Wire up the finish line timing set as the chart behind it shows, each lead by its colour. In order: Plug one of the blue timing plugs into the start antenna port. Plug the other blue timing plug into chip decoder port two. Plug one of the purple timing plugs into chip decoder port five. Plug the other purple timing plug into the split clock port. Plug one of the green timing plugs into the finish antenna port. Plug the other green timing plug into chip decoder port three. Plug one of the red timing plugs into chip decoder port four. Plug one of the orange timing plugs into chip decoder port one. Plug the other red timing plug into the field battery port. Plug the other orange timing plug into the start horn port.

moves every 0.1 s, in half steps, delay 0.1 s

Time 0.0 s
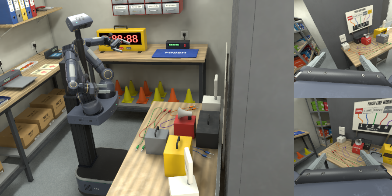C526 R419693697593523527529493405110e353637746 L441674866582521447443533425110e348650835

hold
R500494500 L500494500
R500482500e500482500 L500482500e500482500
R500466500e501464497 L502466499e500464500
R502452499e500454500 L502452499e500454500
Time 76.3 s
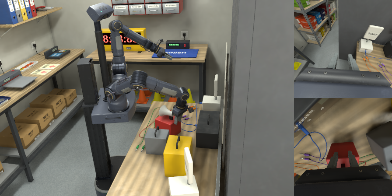C526 R531749671483597515433500426032e472655645 L538697837582557492490500400032e428617825

R498426501
R497440499
R498458501500500500500
R498476501
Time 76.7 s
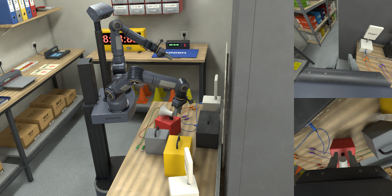C526 R530736671483597515433500426032e469650646 L538697837582557492490500400032e429617825

hold
hold
hold
hold
R501492497497498495500
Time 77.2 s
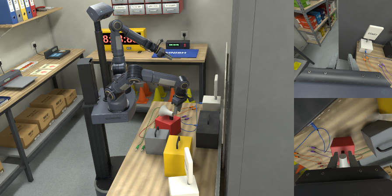C526 R530734671483597515433500426032e468650646 L538697837582557492490500400032e429617825

R501486495492494491500
R502480492487490485500
R505474493484488480500
R507468489481486474500
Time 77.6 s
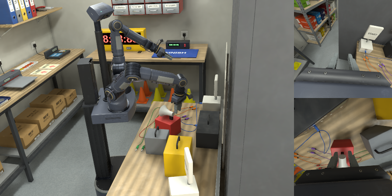C526 R532731670493600506438500422032e464645648 L538697837582557492490500400032e429617825

R508466486480486473500
R509464488481484472500
R510464490481484472500
R510462490482484469500
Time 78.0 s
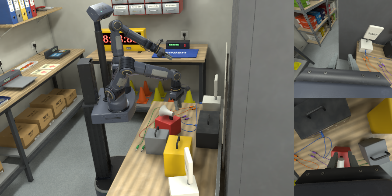C526 R534723667513599492447500415032e456637652 L538697837582557492490500400032e429617825

R509462488482484469500
R507462489484484468500
R508462491484484468500
R508462491486484469500
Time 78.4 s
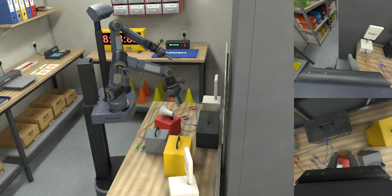C526 R536716665537591483458500409032e445629657 L538697837582557492490500400032e429617826

R511460491486484469500
R511460491488484468500
R511458491487484466500
R508456491490484467500
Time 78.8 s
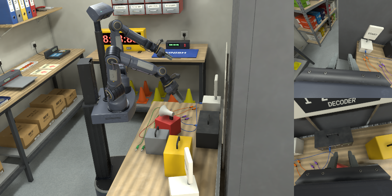C526 R539707663559578480469500405032e436624664 L538697837582557492490500400032e429617826

R508456493490486467500
R508458493492486470500
R506464494494488473500
R503472494495490480500
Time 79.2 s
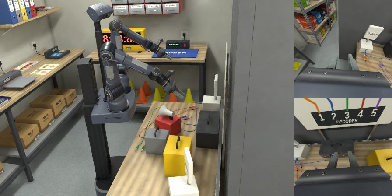C526 R541699661576562483478500402032e430620670 L538697837582557492490500400032e429617826

R500482500499494487500
R499488498499496494500
hold
hold
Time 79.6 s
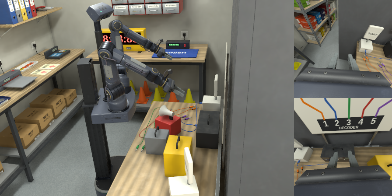C526 R541697661581557485482500402032e429620672 L538697837582557492490500400032e429617826

hold
B500497499
B499488494
B498475486
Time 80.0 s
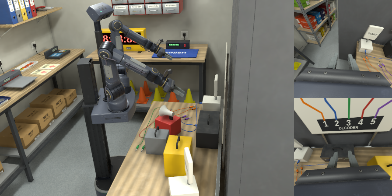C526 R541696659580557484481499402032e428620670 L538698835582557491490500401032e429617824

B496462478
R497502490 B495451473
R498500497502500499500 B495443468
B494438465
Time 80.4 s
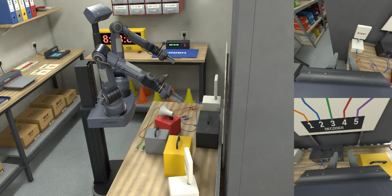C526 R531697630579557479474500403032e420620650 L541697805581557485482500402032e432617803

B493434463
B493435464
B494440466
B495444469
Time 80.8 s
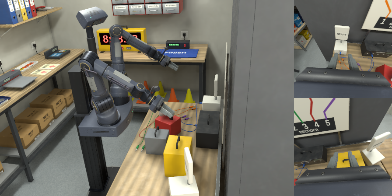C526 R514697592577557471464500407032e405620623 L543697765579557477472500404032e434617774

B496454474
B497466481
B498479488
B499491495
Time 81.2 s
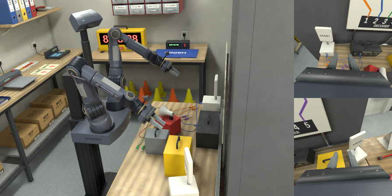C526 R503697570575557466459501409032e396620609 L542697741577557473467500406032e433617758

hold
hold
hold
hold
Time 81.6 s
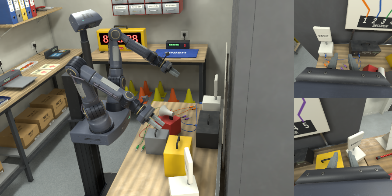C526 R502697570575557466458500409032e396620608 L542697742577557472466500406032e433617757

hold
hold
L498500501
L499512494499494503500
L503526485500488504500
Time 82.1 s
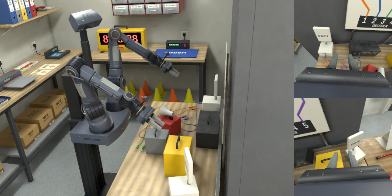C526 R502697570575557466458500409032e396620608 L542698741577557473467500406032e434618759

L506540483500484507500e528530576
L505550485498482508500e541558619
L505556488498478508500e560580632
L510570485497472511500e589598615
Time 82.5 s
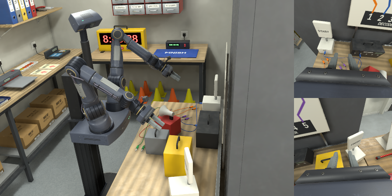C526 R502697570575557466458500409032e396620608 L543707738577561481478497402032e442629780

L511586475496466514500e621602578
L512596472496464514500e632600541
L512596472496464514500e629596511
L509600472494464513500e624596491
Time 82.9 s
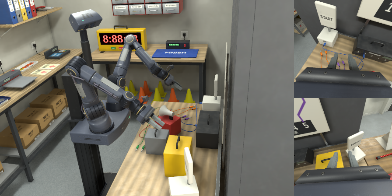C526 R503697570575557466458500409032e396620608 L546725733573568497502493400032e468650791

L510602473494464513500e613594479
L511604475493466511500e600596470
L512602477492470509500e582590466
L512590484493476508500e562582471
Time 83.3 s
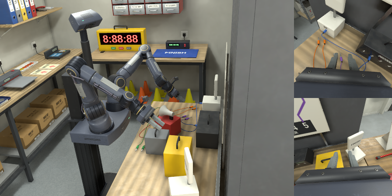C526 R502697570575557466458500409032e396620609 L549747727566575511527489404032e489669785

L512574493496484505500
L509554499
L506532503500498500500
L504512502
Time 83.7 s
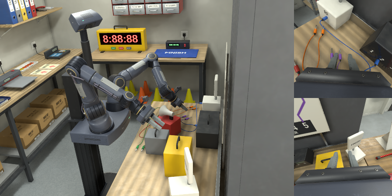C526 R502697570575557466458500409032e396620609 L551762725562577515537488408032e495680783

hold
L497498499
hold
L498500501
L501502502503504501500
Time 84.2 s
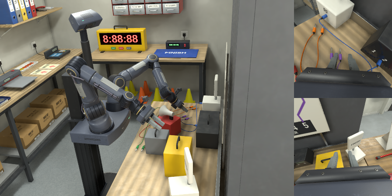C526 R502697570575557466458500409032e396620609 L552763725562577515537488408032e496680783

L502508503506510503500
L504516502509514504500
L505526501511514503500
L505540501511514503500
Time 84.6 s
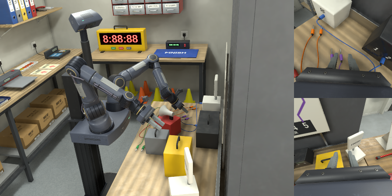C526 R502697570575557466458500409032e396620609 L553766726561578515530495405032e496681782

L504550502508512502500
L502554503505506501500
L501550502
L499538498500502500500
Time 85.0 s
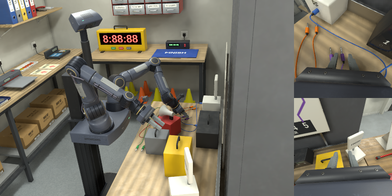C526 R502697570575557466458500409032e396620609 L554777726561578515524499403032e499688780

L497524499
L498510501500500500500
hold
hold
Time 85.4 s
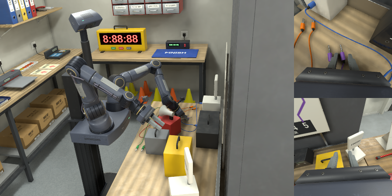C526 R502697570575557466458500409032e396620609 L554781726561578514524499403032e499691780

L498498501500500500468
hold
hold
hold
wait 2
